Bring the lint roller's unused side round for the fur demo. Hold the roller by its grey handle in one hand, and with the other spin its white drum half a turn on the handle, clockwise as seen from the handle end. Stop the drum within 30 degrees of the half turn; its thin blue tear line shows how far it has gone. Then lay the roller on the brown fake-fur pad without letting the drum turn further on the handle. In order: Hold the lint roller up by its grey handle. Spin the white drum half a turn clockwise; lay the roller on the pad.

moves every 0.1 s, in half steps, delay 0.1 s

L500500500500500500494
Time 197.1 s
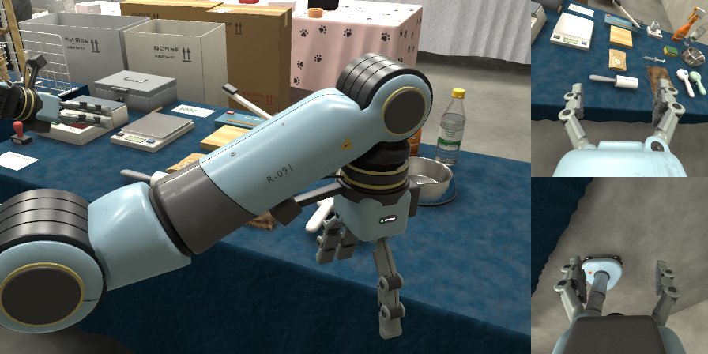C529 R529596358501600500531500405104e457565334 L405604504551550570586476455104e306551494

R496502502501500502500 L514496506503506496500
R494504505504500503500 L536492516507514492487
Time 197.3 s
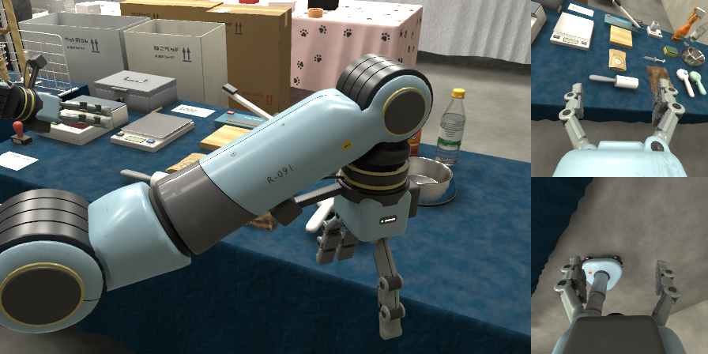C529 R529596358501600500531500405104e457565334 L405604504551550570586476455101e306551494

R492512511506500504500 L566486526512524488500
R489518514508502507500 L588480535519536484492
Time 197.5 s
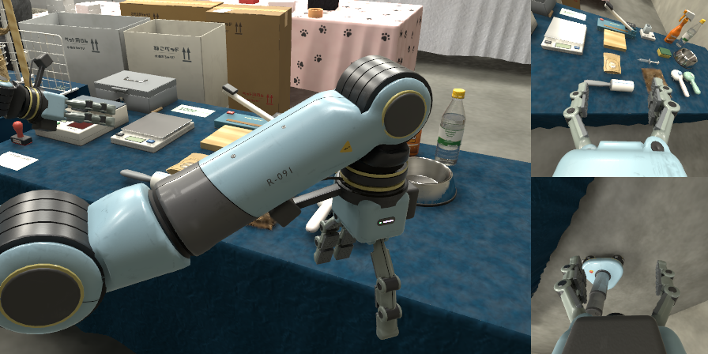C529 R528597358499600501531502405104e457565334 L410603506557546568582475448091e307551495

R485520516511502508500 L599476539524546486500
R484518517511502508500 L597478535528550489493
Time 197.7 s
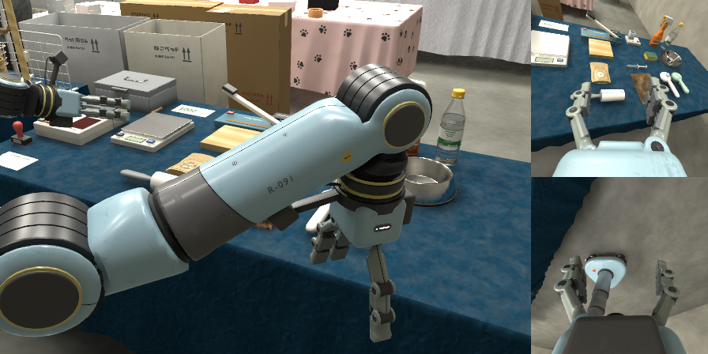C529 R527599360496600505531505405104e457566334 L420601511569537562572475435084e308552495

R482518518511502508500 L586482532528552493500
R482518518511502508500 L571488528529552500493
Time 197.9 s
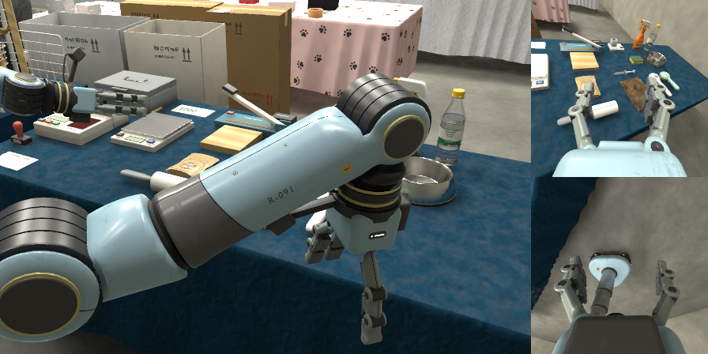C529 R525601362494599509530510405104e456567333 L431598514581529552558480421078e310553496

R484516517511502508500 L558498528529550506500
R484516517511502508500 L546510527529548510493
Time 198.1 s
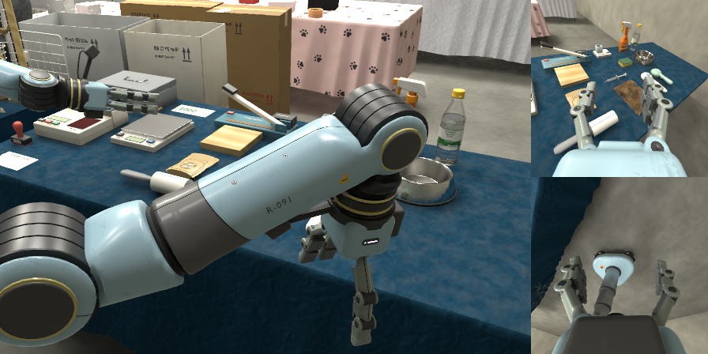C529 R523603364491599512529515405104e456568333 L438598518589525538542489410071e312554497

R482516518511502510500 L529522528528548517500
R482516518511502510500 L513534531527546525492
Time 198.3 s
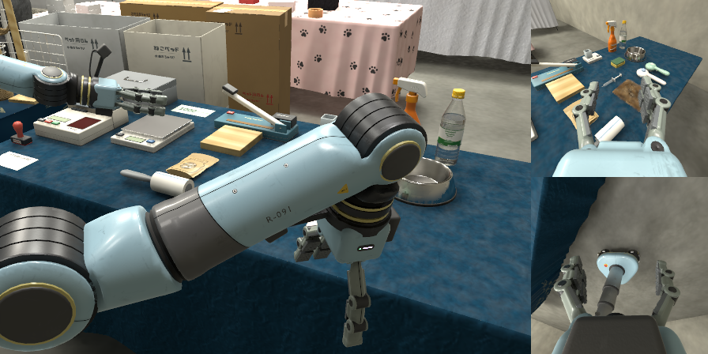C529 R521605366488598516528519406104e455568333 L442599520594525525525501403065e314556497

R482514518511502510500 L496548538524542531500
R481516516510502511500 L478558542519540535492
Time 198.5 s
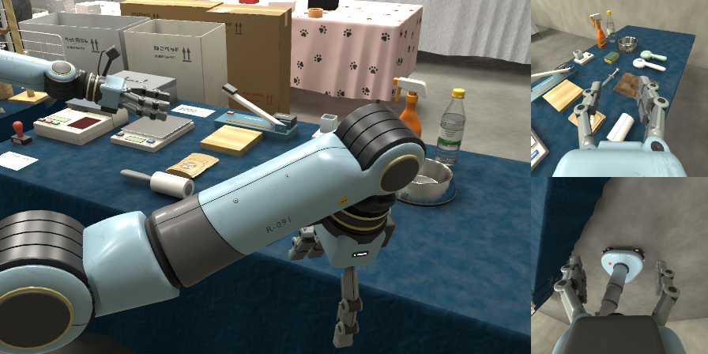C529 R520607368484597521526524407104e455569333 L443604524594533512508512401058e317557497

R481514516509502509500 L458564547516538541500
R481512516511504508500 L441570548513534545500
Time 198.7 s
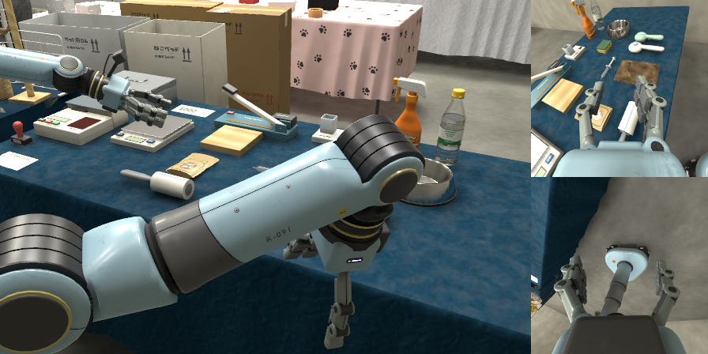C529 R518608370481595524524528407104e454570332 L440610529589545501491519402051e320559497

R481512516511504510500 L426574545507528546500
R481512516510502511500 L417572540501524548500
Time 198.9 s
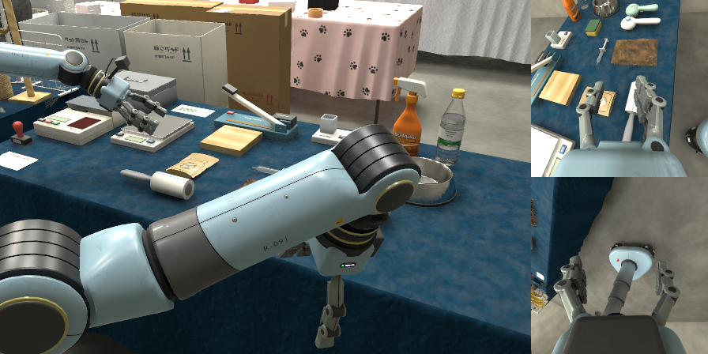C529 R515610372478593528522533408104e454571332 L433618534580560493476520405051e323560498

R483510515510502511500 L415568532496522546500
R483508515509504509500 L419566521492518544500
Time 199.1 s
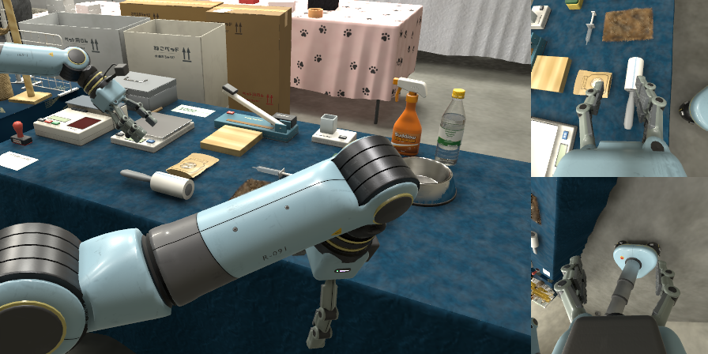C529 R513611374474591531520537409104e453572332 L424626539567572486465515408051e326561498

R486508511508504507500 L442556508491512533500
R490506507507502505500 L470540499494506520500
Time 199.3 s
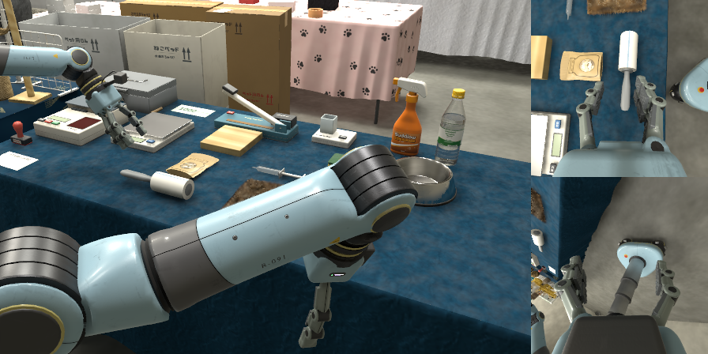C529 R512612375472590535517540410104e453572331 L415633541555581479457506410051e330564498

R495504503 L491524495498502510500
L498510496500500504500
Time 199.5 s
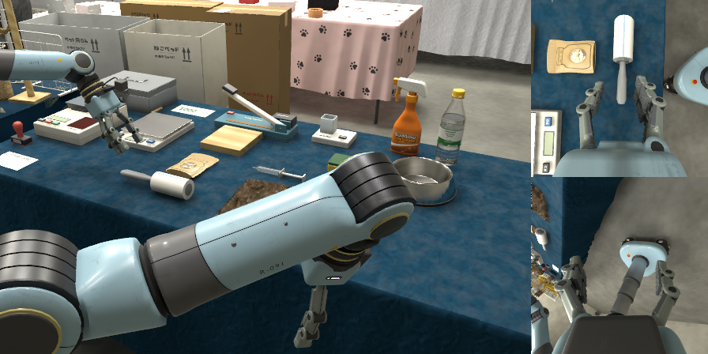C529 R511613376471588537516543411104e452573331 L413636540550583477456502410051e333567497

hold
hold
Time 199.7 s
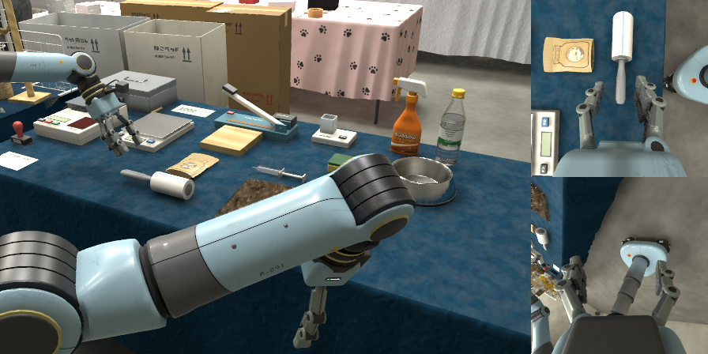C529 R511613376471588537516543411104e452573331 L413637540549584477456501410051e334568496

L502498499
hold
hold
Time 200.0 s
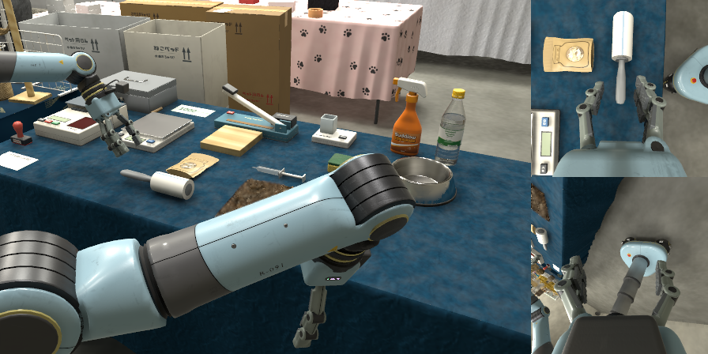C529 R511613376471588537516543411104e452573331 L413637540549584477456501410051e334568496

L500496500
hold
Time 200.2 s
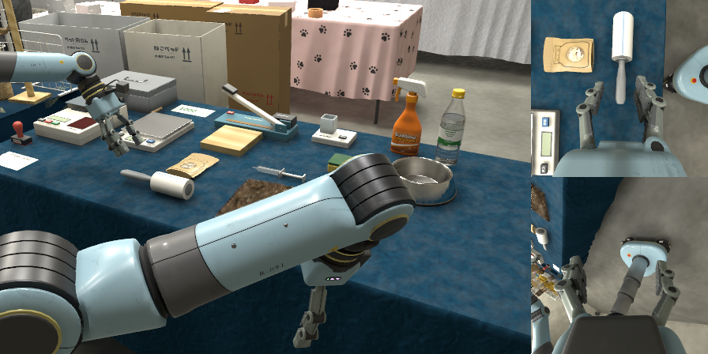C529 R511613376471588537516543411104e452573331 L413637540549584477456501410051e334568496

hold
L499502498
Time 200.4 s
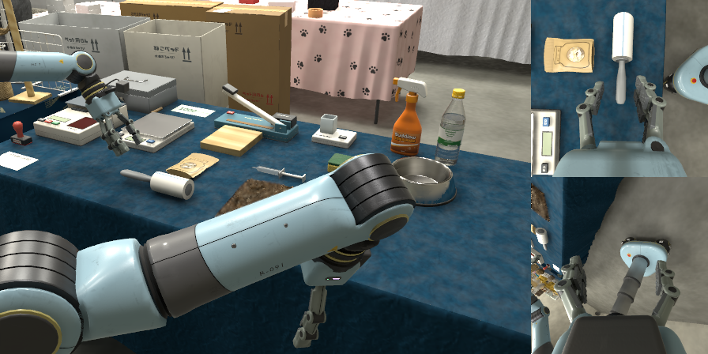C529 R511613376471588537516543411104e452573331 L413637540549584477456501410051e334568496

L503518496
L507538492
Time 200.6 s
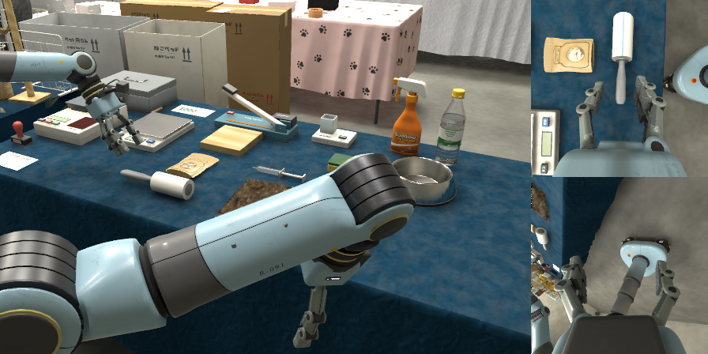C529 R511613376471588537516543411104e452573331 L413637540549584477456501410051e334568496

L513554489
L514562489
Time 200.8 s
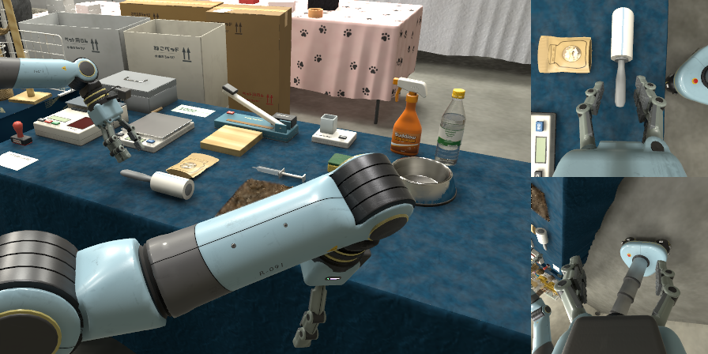C529 R511613376471588537516543411104e452573331 L414643539549584477456501410051e336570495

L516564488500500500500
L519560489500500500486
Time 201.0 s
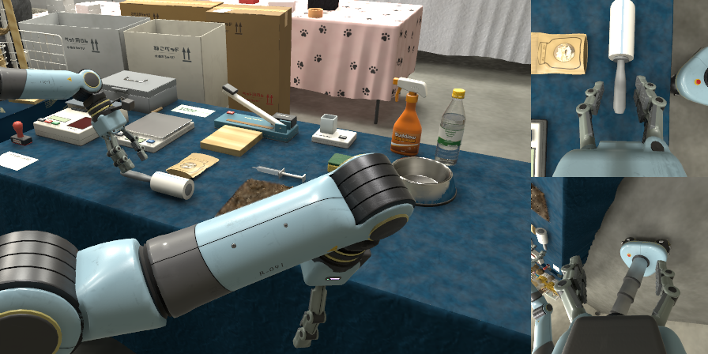C529 R511613376471588537516543411104e452573331 L416650538549584476456501410051e341575493

L517544490
L514528491
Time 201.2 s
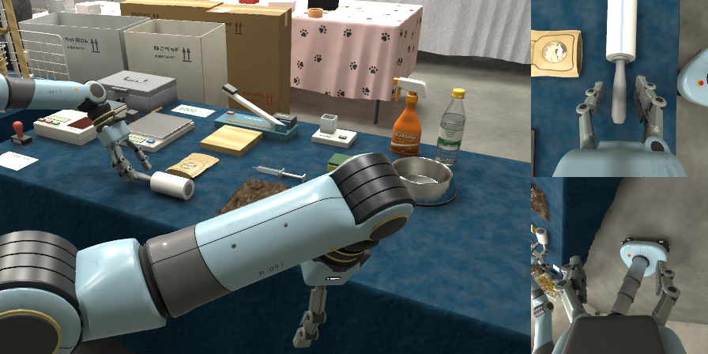C529 R511613376471588537516543411104e452573331 L418656537550583476455501410048e347578490

L507512497
hold
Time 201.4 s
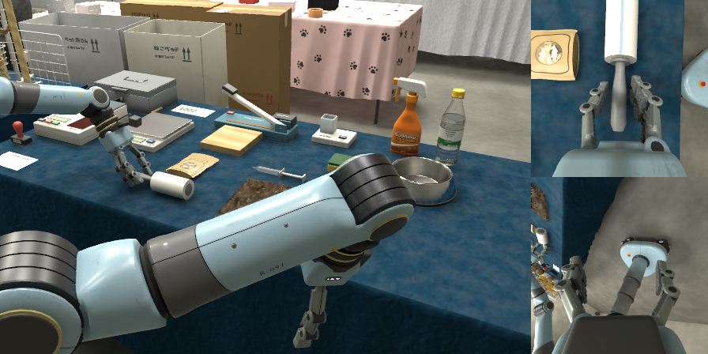C529 R511613376471588537516543411104e452573331 L420658536549584476456501410037e350579489

hold
L497498499500500500462
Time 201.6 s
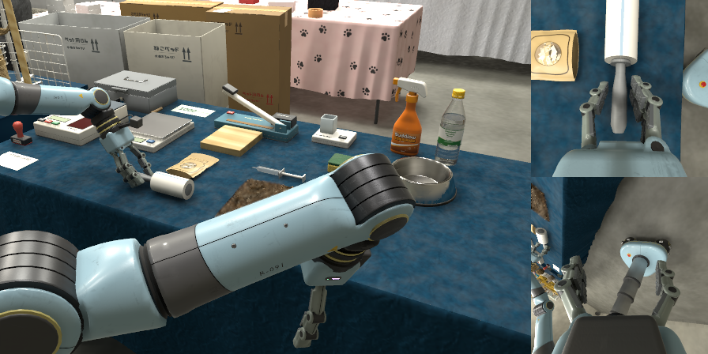C529 R511613376471588537516543411104e452573331 L420658536549584476456501410037e350579489

hold
hold
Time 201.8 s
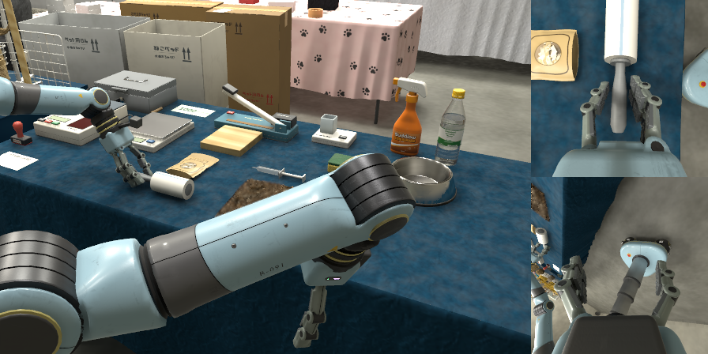C529 R511613376471588537516543411104e452573331 L420658536549584476456501410030e350579489

L500500500
hold
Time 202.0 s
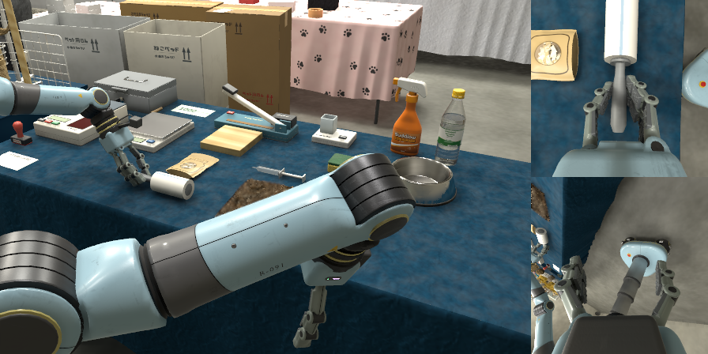C529 R511613376471588537516543411104e452573331 L420658536549584476456501410021e350579489

hold
hold
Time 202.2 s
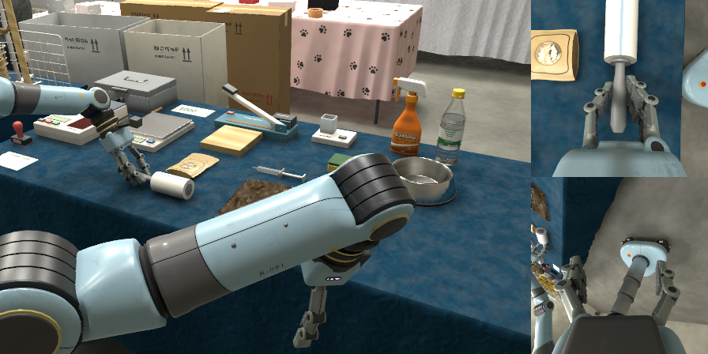C529 R511613376471588537516543411104e452573331 L420658536549584476456501410020e350579489

hold
hold
hold
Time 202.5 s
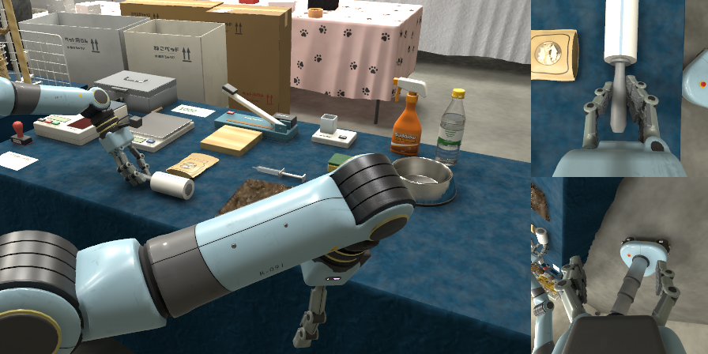C529 R511613376471588537516543411104e452573331 L420658536550584476456501410020e350579489

hold
L497502499
hold
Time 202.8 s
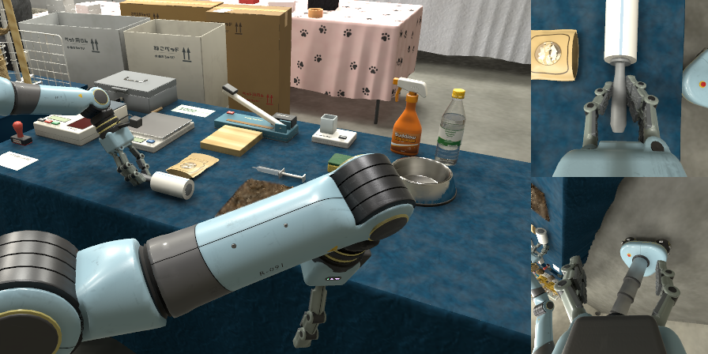C529 R511613376471588537516543411104e452573331 L420658536550584476456501410020e350579489

hold
hold
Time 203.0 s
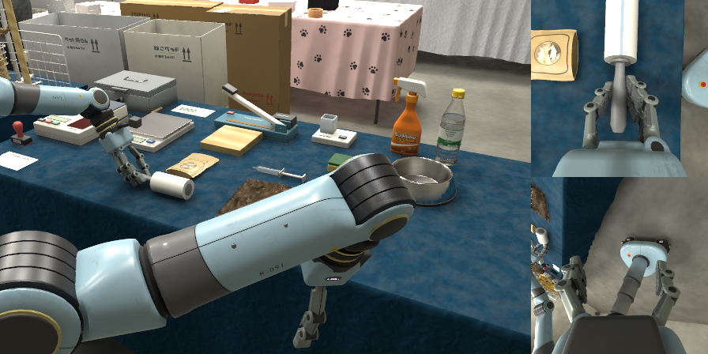C529 R511613376471588537516543411104e452573331 L419658536550583476456501410020e350579489

R493498503505502506497 L501484497
R485498510509504514494 L505464491501502502500
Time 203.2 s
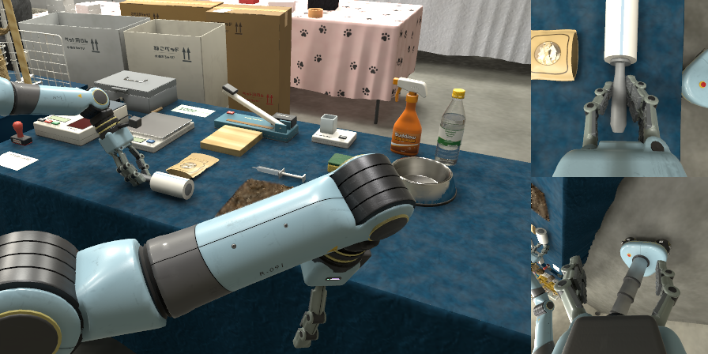C529 R511613376471588537516543411104e452573331 L419658536550583476456501410020e350579489

R477498513511506519500 L511446468498508501500
R470498517514508520497 L518442440496512500500
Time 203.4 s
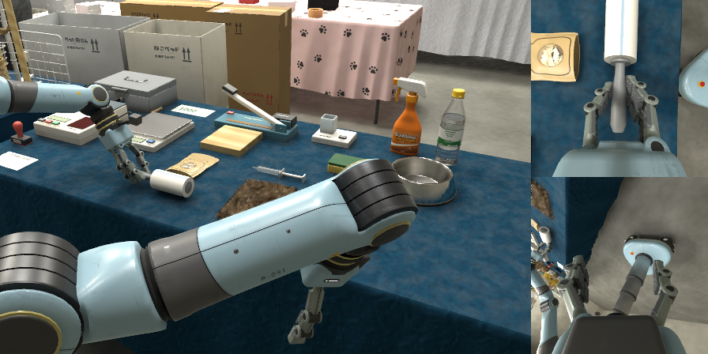C529 R509613377467585540513546412098e452573330 L420655535549584476455501411020e347579490

R468498517515510522500 L524450420494516501500
R468498517515508522497 L524460406493520503500
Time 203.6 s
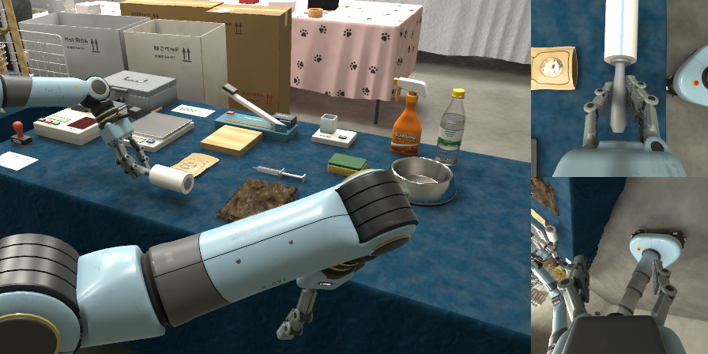C529 R506613379462581545507551414095e452574330 L422649529547584474452500413020e341578490

R469498519515508522500 L523470400493520503500
R469498519515508522497 L524478397494520501500
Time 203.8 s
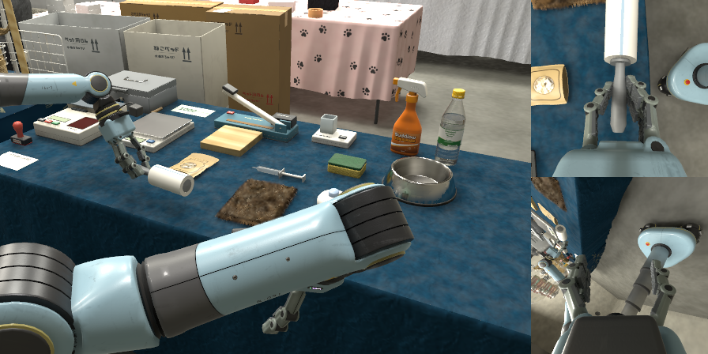C529 R503612381457575551500556417092e451575329 L424645519544584469446498416020e339578489

R469498519515508522500 L522482398496522500500
R469498519516508523497 L522482398497522499500
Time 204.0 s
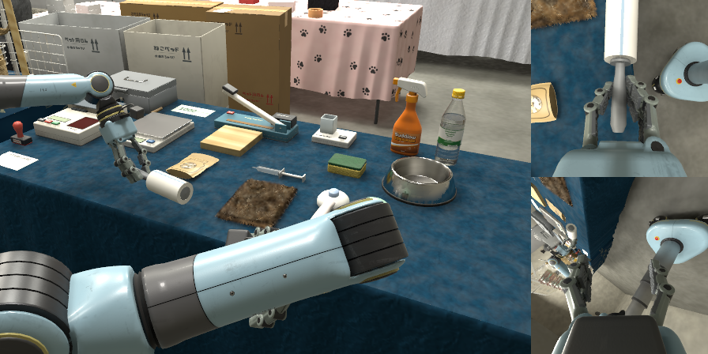C529 R500612383453568556492560420089e450577328 L427642509541584465440496420020e337580487

R470498521516508523500 L522482398499520498500
R472498520515508522497 L524480397498520496500
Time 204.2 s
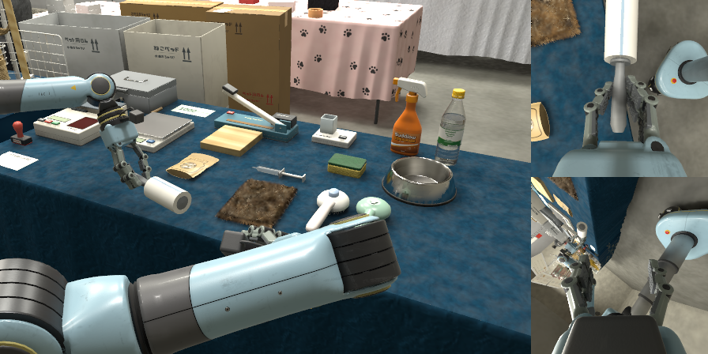C529 R496612385449561561485564424086e449579327 L429641498538584461434495425020e337583485

R470498521515508522500 L526478398500520496500
R472496520515508522497 L528476402504520494500
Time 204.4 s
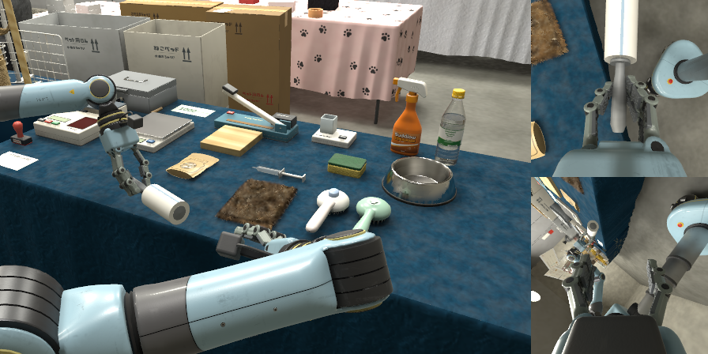C529 R493612388447553566477566428083e447580327 L432639487536584459428496430020e338586481

R472498520515508522500 L532472405505518491500
R473498522515508522497 L535466407506516488500
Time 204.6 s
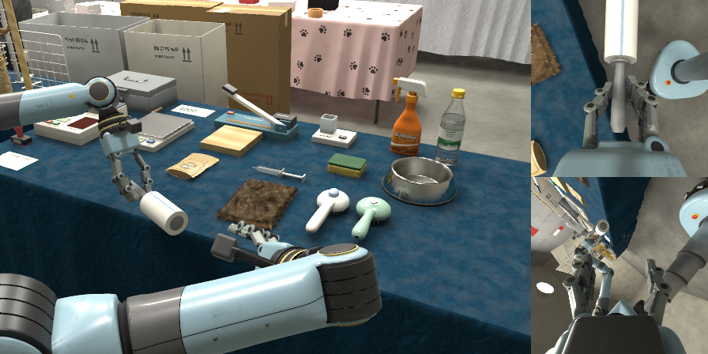C529 R490612390445545570470568433079e446582327 L435636476534584458423499436020e340591476

R473496522515508522500 L540460412507514488500
R474496524515510522500 L541456416509512487500
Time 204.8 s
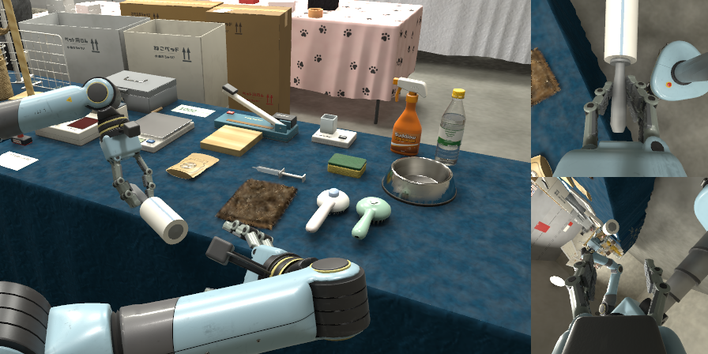C529 R487612392443536574462568438076e444584327 L438633466535584458420503441020e343595470

R474498524515510522500 L544452421508510485500
R476496523515508522500 L547446426507508483500
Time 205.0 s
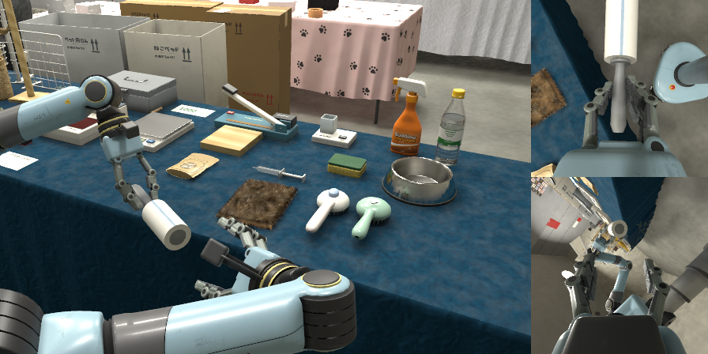C529 R485612395444528578454568443076e441586327 L443628457537584459417509444020e347599463

R478496524515508522500 L547442435507504483500
R482496522515508522500 L542444444508502485500
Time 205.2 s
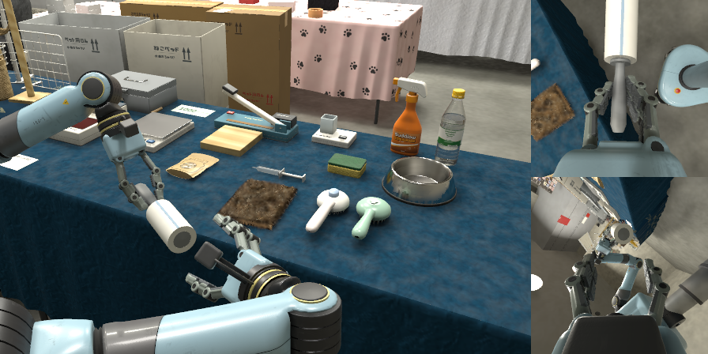C529 R482611398444518581447567448076e439588327 L448623449541582461416516447020e352603455

R486498518511506519500 L531456458506500488500
R493498512510506515500 L521472474503500492500
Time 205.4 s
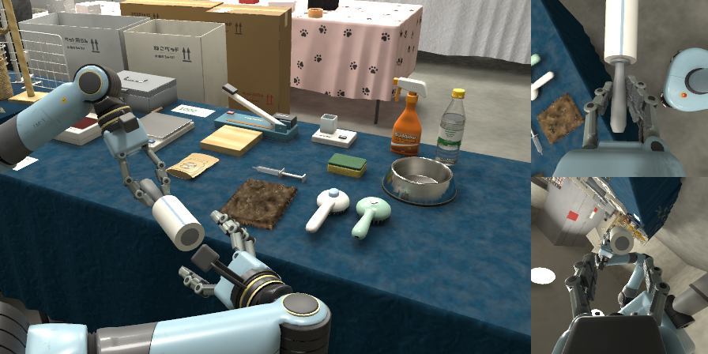C529 R480611400445509583440565454076e437590328 L453617443545581463417523449020e358605447

R496498506506504508500 L510486489
hold
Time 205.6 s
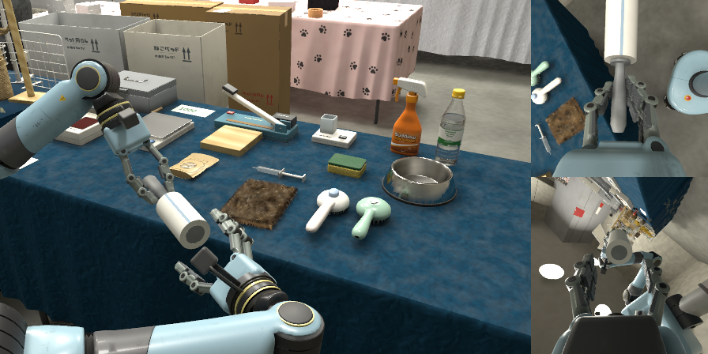C529 R479611402447503585435563457076e436590328 L455614440548581465418526449020e361605442

hold
hold
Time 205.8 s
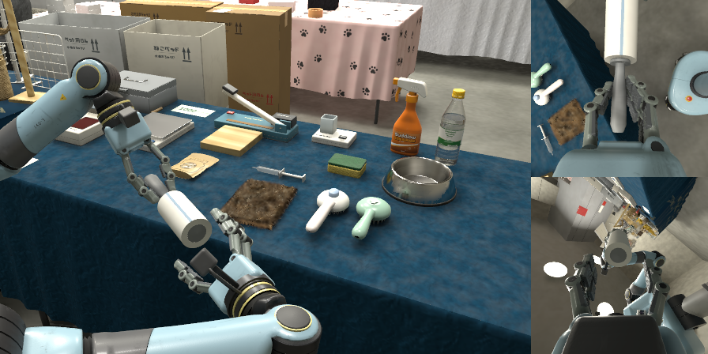C529 R479611402447502585435563458076e436590328 L456613440548580464418526449020e362605442

R491502518501500502500
R481504538
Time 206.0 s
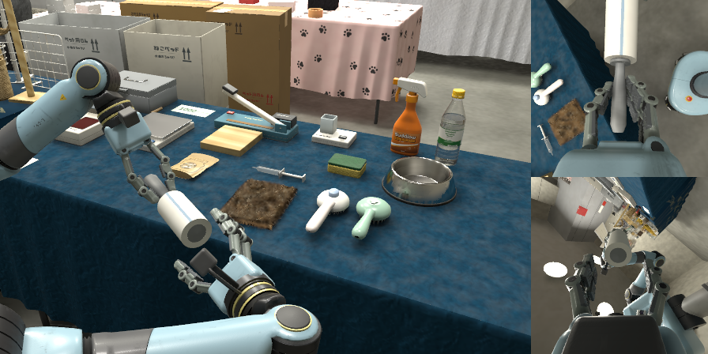C529 R479611402447502585434563458076e436590328 L456613440548580464418526449020e362605442

R472504553503502501500
R470502557503502501488 L500498500500500500500
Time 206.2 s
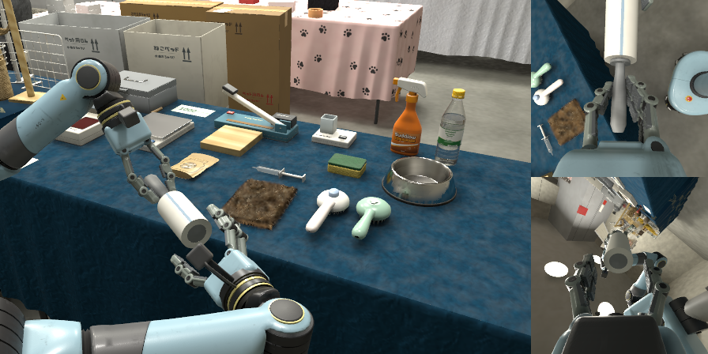C529 R476611407447500585434563459076e435590331 L456613440548580464418526449020e362605442

R473502546
R482500531
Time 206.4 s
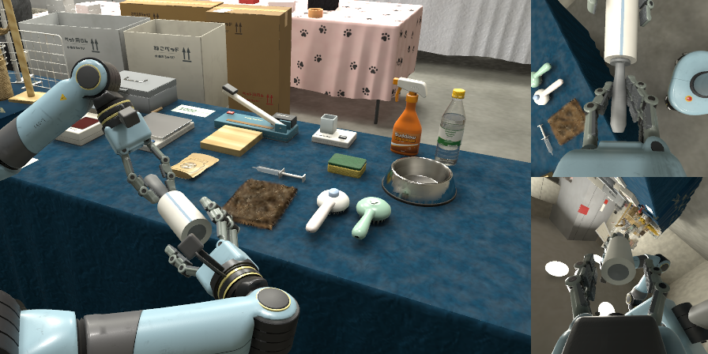C529 R473612413448499585433563460072e432591334 L456613440548580465418526449020e362605442

R492498515
R497498504
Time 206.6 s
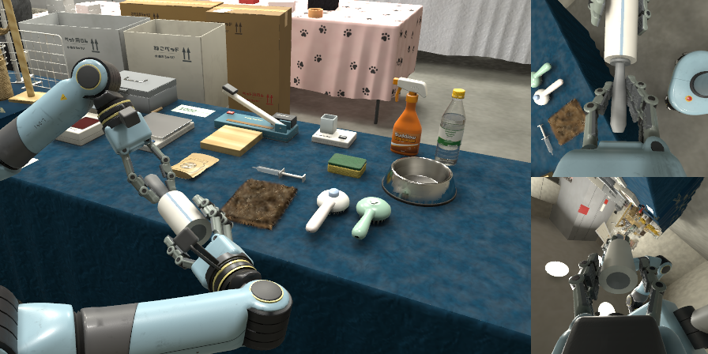C529 R471612416448499585433563460064e431591336 L456613440548580465418526449020e362605442

hold
R499500498500500500482
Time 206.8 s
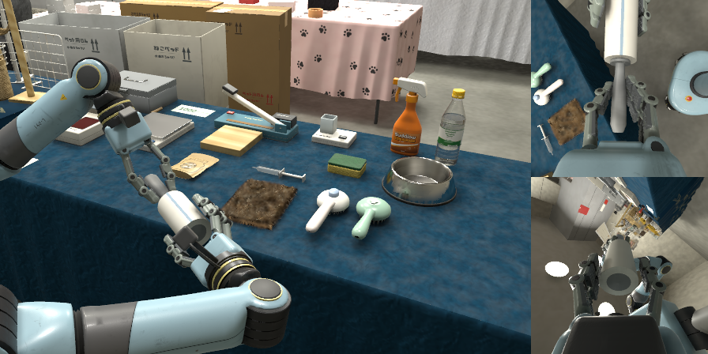C529 R471612416448499585433563460064e431591336 L456613440548580465418526449020e362605442

hold
hold
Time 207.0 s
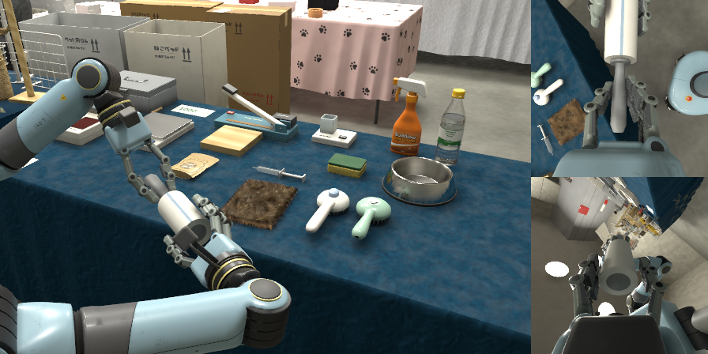C529 R471612416448500585433563460062e431591336 L456613440548580465418526449020e362605442

hold
hold
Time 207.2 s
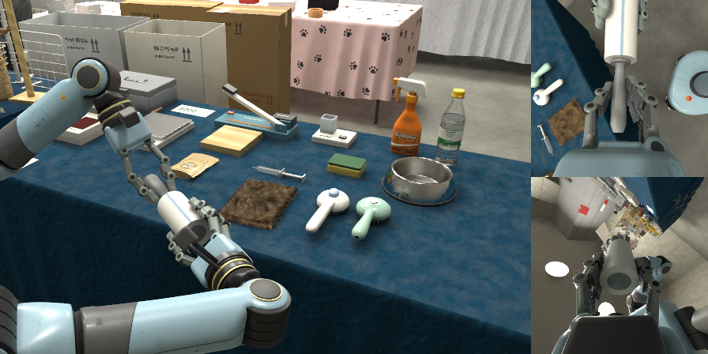C529 R471612416448499585433563460050e431591336 L456613440548581465418526449020e362605442

hold
R500500500500500500495
hold
